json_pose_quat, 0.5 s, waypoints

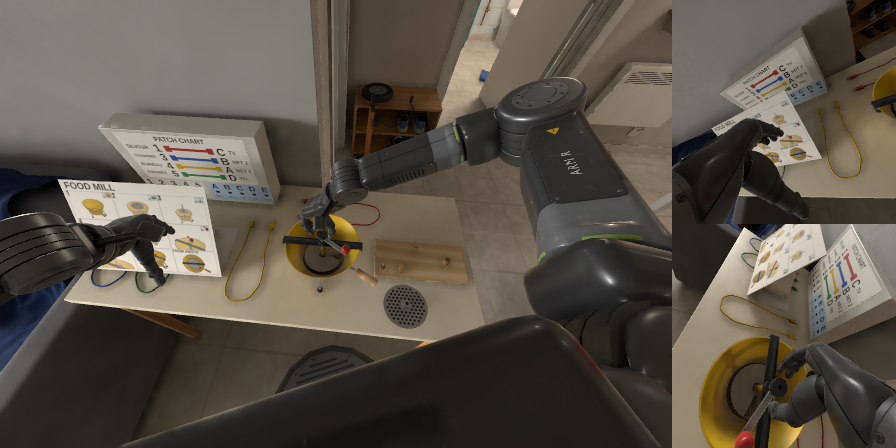R 430 -81 909, -12 -13 -98, 68 71 -18, 43, tips 15 18 125, 24 76 126, 6 76 125, -10 40 66, -22 39 59. L 385 254 1029, 0 0 -100, -100 0 0, 96, tips 15 12 123, 21 -106 124, 4 -106 125, -13 -107 122, -28 -104 102. Base. Head -16 54. Camera 62 -19 1465, 56 -16 -81, -27 -96 0
{"right": {"position": [0.430, -0.081, 0.909], "rotation": [0.031, -0.368, -0.925, 0.084], "gripper": 0.043, "thumb": [0.015, 0.018, 0.125], "index": [0.024, 0.076, 0.126], "middle": [0.006, 0.076, 0.125], "ring": [-0.010, 0.040, 0.066], "little": [-0.022, 0.039, 0.059]}, "left": {"position": [0.385, 0.254, 1.029], "rotation": [0.001, 0.708, -0.706, 0.001], "gripper": 0.096, "thumb": [0.015, 0.012, 0.123], "index": [0.021, -0.106, 0.124], "middle": [0.004, -0.106, 0.125], "ring": [-0.013, -0.107, 0.122], "little": [-0.028, -0.104, 0.102]}, "base": [0.000, 0.000, 0.000], "head": [-0.273, 0.947]}

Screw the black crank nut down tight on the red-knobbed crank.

{"right": {"position": [0.432, -0.080, 0.909], "rotation": [-0.001, 0.007, -0.997, 0.081], "ring": [-0.010, 0.041, 0.066], "little": [-0.021, 0.039, 0.059]}, "left": {"position": [0.386, 0.254, 1.028]}}
